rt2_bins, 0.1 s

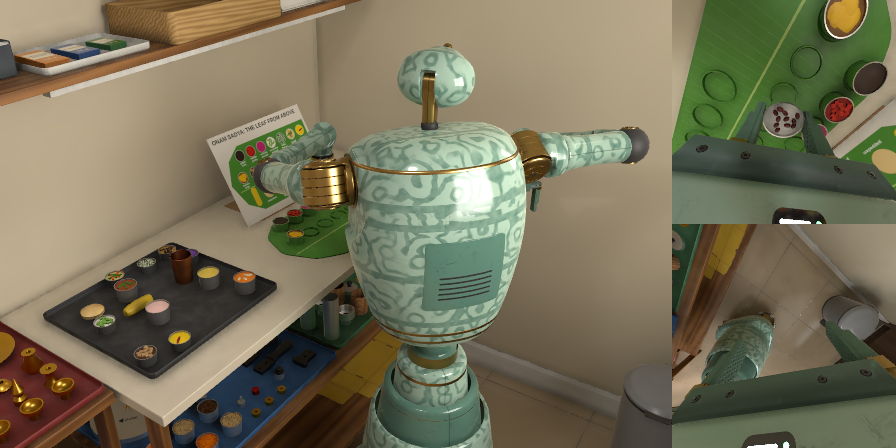R 339 -389 92, 0 0 -100, 0 -100 0, 110. L 579 132 88, -1 0 -100, 54 84 0, 49. Base. Camera -1211 535 994, 85 -21 -47, -25 -97 -3

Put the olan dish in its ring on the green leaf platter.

0 128 128 128 128 128 128 0 128 128 127 128 128 128 164 128 128 128
